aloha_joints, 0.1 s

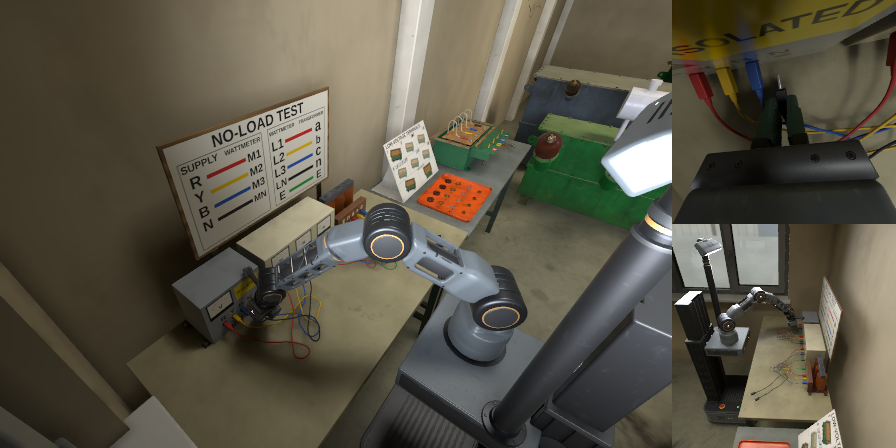R joints -30 52 82 -23 29 49, 594 271 60, 38 0 -93, -1 -100 -1, 11. Torso joints 509. Base. Camera 67 616 872, 47 -63 -62, -79 -61 2
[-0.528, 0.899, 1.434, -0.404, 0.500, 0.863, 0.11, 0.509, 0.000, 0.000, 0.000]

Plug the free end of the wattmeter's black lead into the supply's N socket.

[-0.518, 0.901, 1.424, -0.393, 0.505, 0.844, 0.00, 0.509, 0.000, 0.000, 0.000]
